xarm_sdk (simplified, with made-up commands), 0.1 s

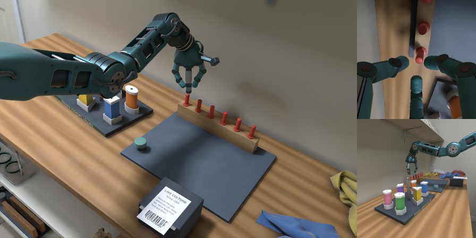R 733 -15 137, 12 -6 -99, -89 43 -14, 26, tips 0 -21 153, 18 11 152, -18 11 153. Base. Camera -79 -485 711, 68 41 -61, 58 -81 10
arm.set_servo_cartesian([733.3, -14.6, 137.4, -172.0, 0.0, -116.0])
arm.set_gripper_position(149)
arm.move_thumb(0.0, -21.2, 152.6)
arm.move_index(18.4, 10.6, 152.3)
arm.move_middle(-18.3, 10.6, 152.6)
base.move(0.0, 0.0, 0.0)

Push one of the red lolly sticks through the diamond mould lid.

arm.set_servo_cartesian([732.4, -14.8, 131.3, -172.0, 0.1, -116.0])
arm.set_gripper_position(147)
arm.move_thumb(0.0, -20.9, 153.0)
arm.move_index(18.5, 10.2, 152.7)
arm.move_middle(-18.3, 10.1, 153.0)
base.move(0.1, 0.0, 0.0)
